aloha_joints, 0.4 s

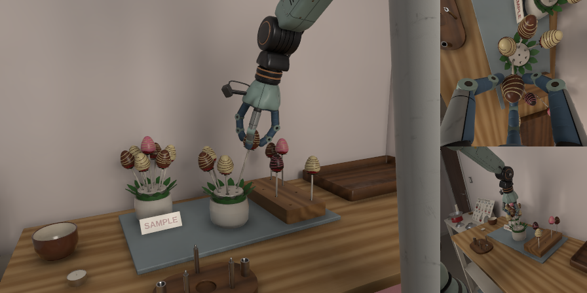R joints -6 9 109 11 39 35, 485 88 248, 26 16 -95, 79 -60 11, 37, tips 0 -27 146, 22 12 146, -23 14 146. Torso joints 280. Base. Camera -235 445 415, 91 -35 -22, -37 -93 -5
[-0.111, 0.151, 1.899, 0.191, 0.686, 0.610, 0.26, 0.000, -0.027, 0.146, 0.022, 0.012, 0.146, -0.023, 0.014, 0.146, 0.280, 0.000, 0.000, 0.000]

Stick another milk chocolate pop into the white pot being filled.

[-0.127, 0.159, 1.916, 0.156, 0.643, 0.653, 0.16, 0.000, -0.023, 0.145, 0.017, 0.010, 0.144, -0.018, 0.011, 0.144, 0.280, 0.000, 0.000, 0.000]
